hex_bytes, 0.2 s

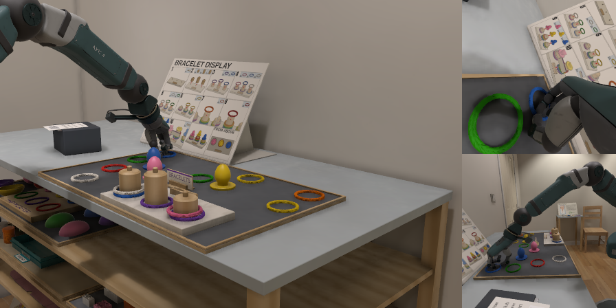R -187 331 1354, 19 98 -6, 27 0 96, 0, tips 18 37 106, 19 54 107, 6 43 72. Base. Camera 1135, 0 23 97, 100 0 0

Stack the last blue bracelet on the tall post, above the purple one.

7EC804791800800800FFF8008008008008008008018017DE800800800
